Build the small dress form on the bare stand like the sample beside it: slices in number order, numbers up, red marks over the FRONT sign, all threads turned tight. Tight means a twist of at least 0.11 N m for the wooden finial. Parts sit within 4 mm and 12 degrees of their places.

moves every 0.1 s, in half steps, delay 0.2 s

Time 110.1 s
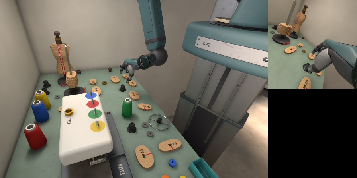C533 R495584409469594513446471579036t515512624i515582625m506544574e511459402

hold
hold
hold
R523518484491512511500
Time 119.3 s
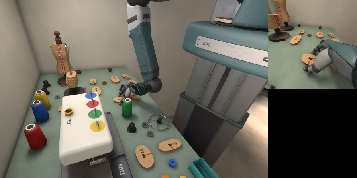C533 R491615400441580489482500598036t516512625i515581625m506544572e506492399

R500476500t499500500i500501500m500500501
R500472500500502502500
R502476500500504504500
R502486500
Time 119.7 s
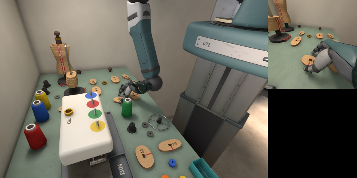C533 R491612400441580489482500598036t515512625i515581625m506544574e505490399

R500496500500502502500
hold
hold
hold
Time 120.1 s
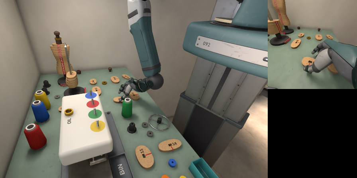C533 R491609400439579490484500599036t515512625i515582625m506544574e505488399

hold
R500512500
R500524500t500505500i500495500
R500528500
R500522500i500495500
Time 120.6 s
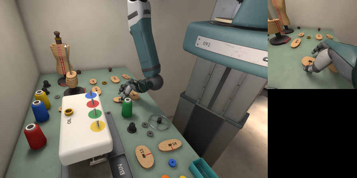C533 R491611400439579490484500599036t515512625i515582625m506544574e505489399

R500514500t500504500i500495500
Rt500504500i500495500
Ri500495500
R500500500t500501500i500499500
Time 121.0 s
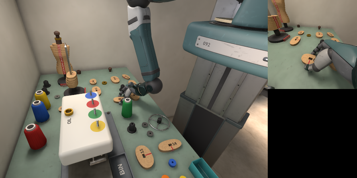C533 R491615400439579490484500599028t515516625i515576625m506544574e506493399

Rt500505499i501496499m500500499
Rt500506499i501494499m500500497
R500496502t500508499i501493499
R493478513t500507499m500500497
R481460531500502500500m500500497
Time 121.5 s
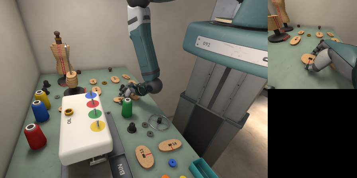C533 R491615400439579490484500599026t516518624i516574625m506544573e506493399

R465450557502506502500m500500497
R451454582502508502500m500500497
R444486594500508500500
R444522594500506498500m500500497
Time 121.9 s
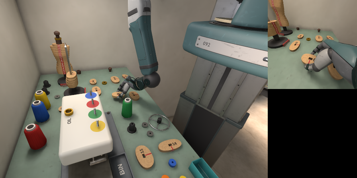C533 R487608406439579492486499599026t515518624i516574625m506544569e506485401

R458540573500504498500
R472538550498502498500
R490530525498502498500
R499522508i500493499m500501499
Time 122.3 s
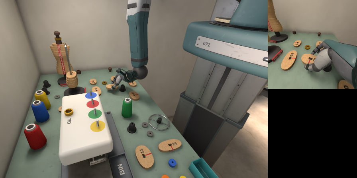C533 R476610424439579494490499600026t515518624i516574625m506544566e509483404

R502512502
hold
R502502500
hold
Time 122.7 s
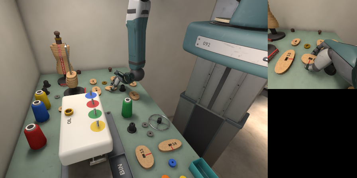C533 R474615427440579494491500600026t515518624i515574625m506545565e510487404

R500500500500498498500
R498498500503488484500
R496496502506478470500
R492496501509468463500
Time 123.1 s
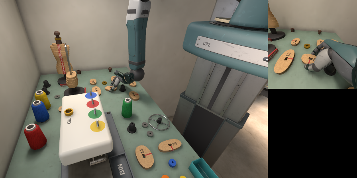C533 R475615428441580494490500599026t516518624i515574625m506545565e510487404

R492496501511460459500
R492496499513456459500
R492498499515454463500
R492498497519452465500
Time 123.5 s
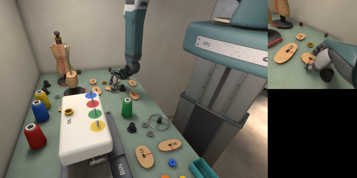C533 R474615428467594489465499594026t516518624i515574625m506545565e509480404

R492498497521450470500
R492498495524448472500
R494500496526448474500
R497500494528450478500
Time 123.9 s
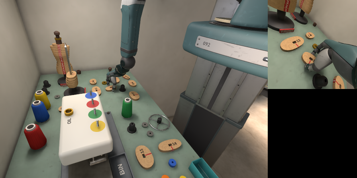C533 R474615428494600495435500576026t516518624i515574625m506545565e508475402

R497502492530450480500
R499502492532450483500
R499502492534452483500
R501502492537454487500
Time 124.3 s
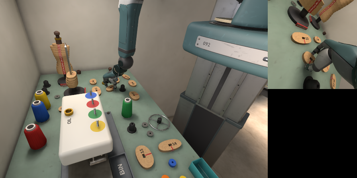C533 R473615427508598517412499547026t516518624i515574625m506545565e506475400

R501504492541454489500
R503504492545456494500
R503504492547460496500
R505506492542468499500
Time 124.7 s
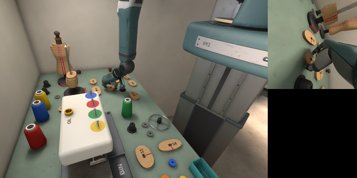C533 R473615427507588546401500514026t515518624i515574625m506545565e504478398

R504504494536476501500
R500494496522486502500
R496480498510494501500
R480456496502496500500
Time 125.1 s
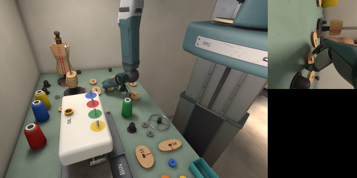C533 R474615426495572570400500493026t515518624i515574625m506545565e503485397

R463434491500494502500
R443412485500492502500
R433398480500490502500
R434386476500490504500
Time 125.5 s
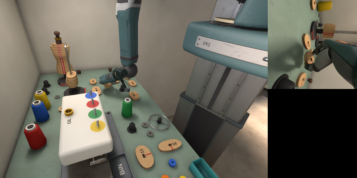C533 R468604425492570571401499489026t515518624i515574625m506545565e501478395

R440382473500490504500
R446380473502490504500
R452378474502490504500
R456376474500492504500
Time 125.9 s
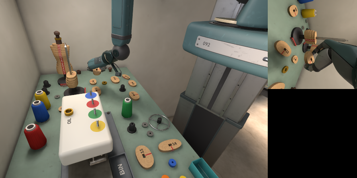C533 R455580420484570570402497481026t515518624i515574625m506545565e500457387

R460380475498494504500
R460392477498494502500
R453408480496494498500
R439426483493494493500
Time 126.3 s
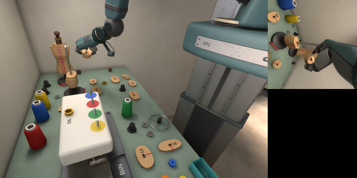C533 R445555415479569569403494476026t515518624i515574625m506545565e506435377

R427442482491494491500
R425456480489494491500
R434470478491496491500
R459482485495496494500
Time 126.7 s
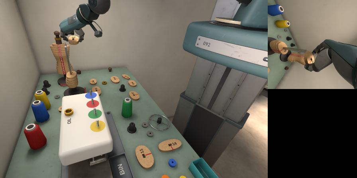C533 R432540411479574564404498472026t515518624i515574625m506545565e512424370

hold
hold
hold
hold
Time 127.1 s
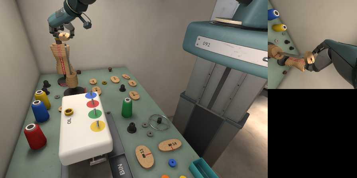C533 R425537409481577561405501470026t515518624i515574625m506545565e511424368

hold
R498502500
hold
hold
hold
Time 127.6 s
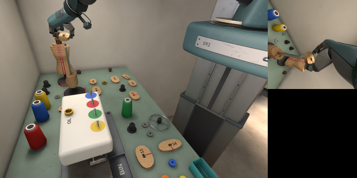C533 R425537409481577561405500470026t515518624i515574625m506545565e511424368

hold
R500514498502498502500
R498530498506496504500
R498534500
R500526500
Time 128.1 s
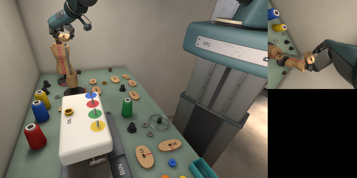C533 R425539408480576562405500469026t515518624i515574625m506545565e510425368

R502522500
R500520500
R498522500
R500524500
